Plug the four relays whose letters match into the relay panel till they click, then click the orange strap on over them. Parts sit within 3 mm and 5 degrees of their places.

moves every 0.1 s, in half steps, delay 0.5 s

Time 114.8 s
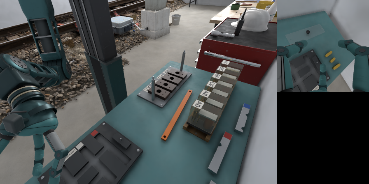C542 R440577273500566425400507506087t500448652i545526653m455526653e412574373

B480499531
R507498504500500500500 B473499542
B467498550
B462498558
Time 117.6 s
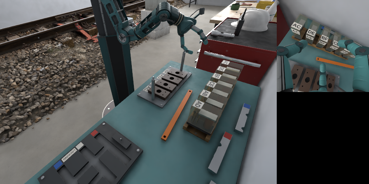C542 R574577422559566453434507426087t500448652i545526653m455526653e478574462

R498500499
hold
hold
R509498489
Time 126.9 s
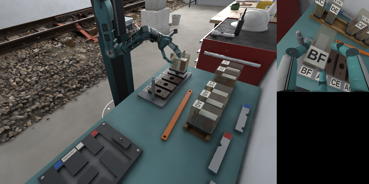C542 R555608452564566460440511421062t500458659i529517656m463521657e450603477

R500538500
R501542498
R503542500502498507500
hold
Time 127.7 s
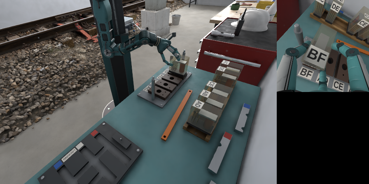C542 R554613452566563459440512421061t500458659i529517656m464521657e447602478

R499498502
R499496502
R499496502
hold
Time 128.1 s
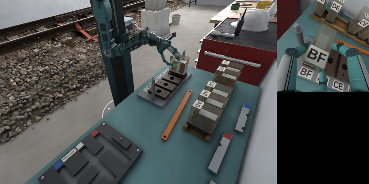C542 R554613452566564460440512421061t500458659i528516656m465520657e447603477

R499496502
hold
hold
Rt500501500i520512500m484509500
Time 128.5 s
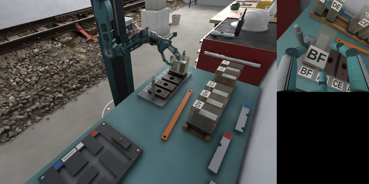C542 R554612452564565460440511421061t500458659i528516656m464521657e448603477

Rt500501500i522513500m474515498
Rt500501500i524514500m473516497
Rt500501500i520512498m479512496
R498504499i503502499m502499500
Ri495497500m511494502
Rt500501500m514492503
Ri494497501m509495501
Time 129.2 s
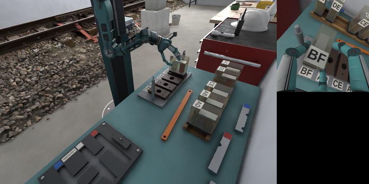C542 R555612452565565460440511421076t500457659i538522657m455526658e448603477

hold
Ri498499500m503499500
hold
hold
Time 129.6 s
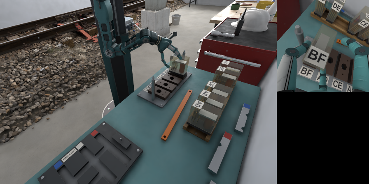C542 R555612452565565461440511421099t500457659i553531655m440535655e448603477

R498486496t500495491i497498496m506496495
R498470493t500490489i500500496m503498495
R499460484t500490489
R499464472t500493495
R500470447t500499502
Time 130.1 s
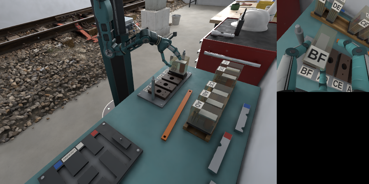C542 R554612452565565461440511421084t500456660i545526656m452528657e448603477

R502476421t500501504
R501484400t500502504
R500488389500502500500
R499490386
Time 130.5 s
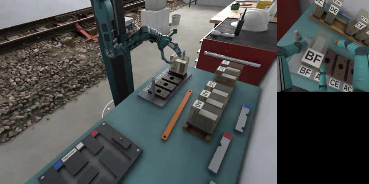C542 R554607450565565461440511421086t500447649i544526652m456525652e450603477

R499490386499504502500
R498492385
R498494385500504500500
R498494385
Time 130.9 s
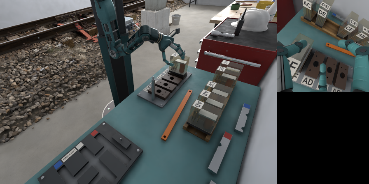C542 R554602434565565461441511420087t500447652i545526652m455526652e458602473

R499494386502504501500
R498494385
R497494386500504500500
R497492386
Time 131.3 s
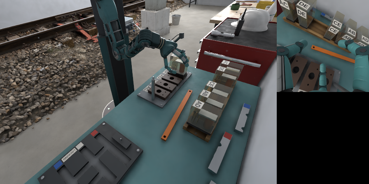C542 R553600410564565460439511421087t500448653i545526652m455526652e466600462

R498492385500504500500
R498494390
R498496398
R500500412
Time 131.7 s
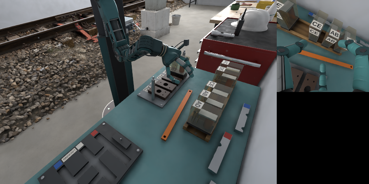C542 R553599386563566459438512423087t500448653i545526652m455526652e472595447

R501504430
R504508455
R504510475
R503508490
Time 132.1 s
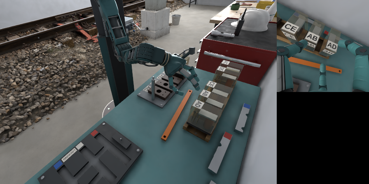C542 R552598363563566458436512424087t500448653i545526652m455526652e476586431

hold
hold
hold
R504508498
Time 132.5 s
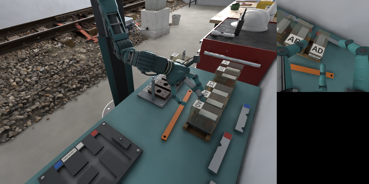C542 R552599350562566458436512424087t500448653i545526652m455526652e477577420

R510520493
R516532489
R520540487
R519544485498498499500
R519544485
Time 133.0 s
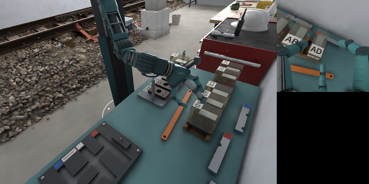C542 R552600349562566458436512424087t500448653i545526652m455526652e478576419

R515540487
R513532490
R508522493
R505516496
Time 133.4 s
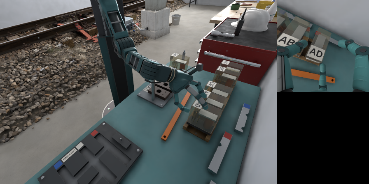C542 R556607347562566458436512424087t500448653i545526652m455526652e479574418

hold
hold
hold
Rt500522500i482490501m518490501
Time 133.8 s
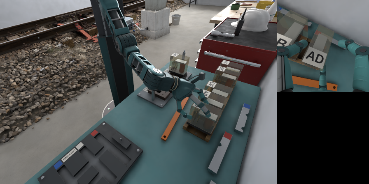C542 R559614345563565458437512423087t500448653i545526652m455526652e482568414

Rt500520504i489494504m511494504
Rt500523502i485491502m515491502
Rt500523501i483490499m517490500
Rt500529496i481489496m521488497
Rt500532494i481489496
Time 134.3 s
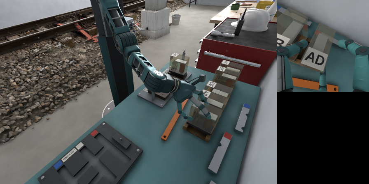C542 R559616344563565458437512423087t500448653i545526652m455526652e483566413

Ri483490496m519489497
Ri484490496m518489497
Ri484490496m518489497
hold
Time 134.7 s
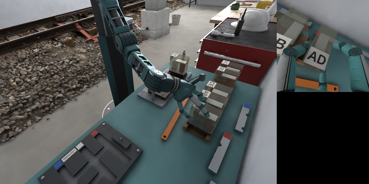C542 R559615345563565458437511423066t500459658i532519656m461522656e483566413

hold
R494492501
R485474506
R470456520
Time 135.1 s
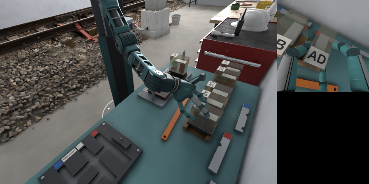C542 R559615345564565458437512423064t500459659i531518657m462522657e483566413

R453442535500500500500
R438442558
R428440574500500500500
R433444587
R443448595500500500500
R460458605
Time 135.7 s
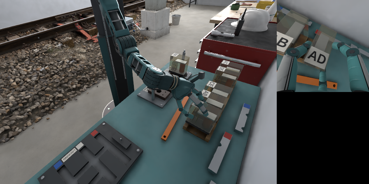C542 R557612346563566458437511423064t500459659i531518657m462522658e480572417

R474464613501498498500
R489472620
R497478622
R506488623500498497500
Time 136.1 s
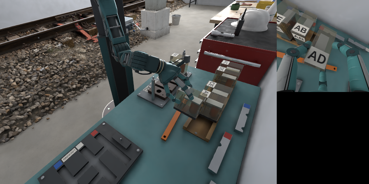C542 R543601360562567459436511424064t500459659i531518657m462522658e472585428

R510498621
R511506620498498496500
R510512619
R508518617498498496500
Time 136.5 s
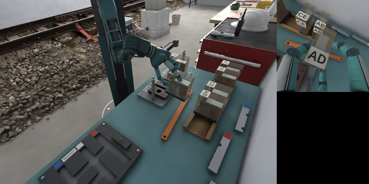C542 R537595382561568459437511423064t500459659i531518657m462522658e468594442

R508520614
R506524598
R505526579500498497500
R503524552
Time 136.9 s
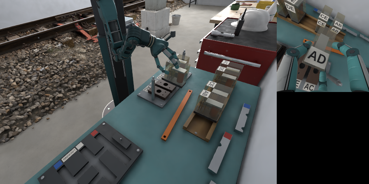C542 R540595406562567459437511423064t500459659i531518657m462522658e464600458

R500520530
R500514513
hold
hold
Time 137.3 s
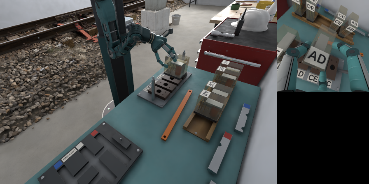C542 R542600429563566459438511423064t500459659i531518657m462522658e454603474

hold
hold
hold
R497494500
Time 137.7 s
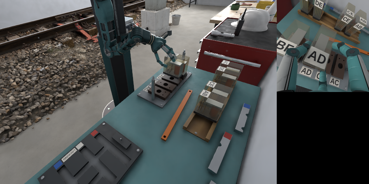C542 R543605437563566459438511422064t500459659i531518657m462522658e448603479

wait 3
R498502503497498498500
R496508505494498498500
R496518505
R498520503
R496524502500500500500
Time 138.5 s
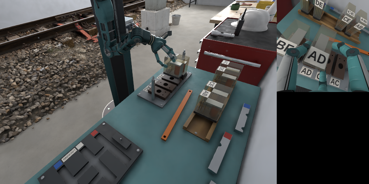C542 R543605436563566459438511422064t500459659i531518657m462522658e448603479

R496522502
R497522500
R500520500
R499526502
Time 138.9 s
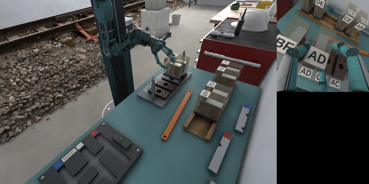C542 R543608437564565458439510421064t500459659i531518657m462522658e446602480

R500534500
R501538498
R503542500
hold
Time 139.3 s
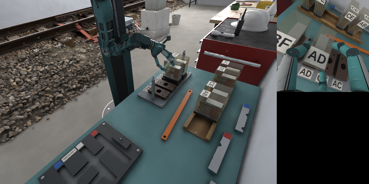C542 R543612437564564458439509421064t500459659i531518657m462522658e444602481

R503538500
R503526500
R503514500
R502504501
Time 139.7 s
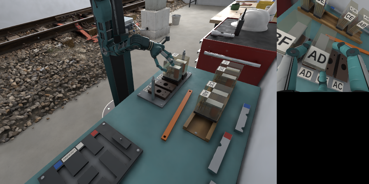C542 R542612437566562457439510421064t500459659i531518657m463522657e443602482

R499498502
R499496502
R499494502
R499492502
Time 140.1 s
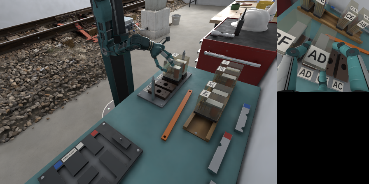C542 R542613437565563457439510421063t500459659i531518657m463521657e443602482

hold
hold
R499494502t500501500i519511500m485509500
Rt500501500i523513500m476514498
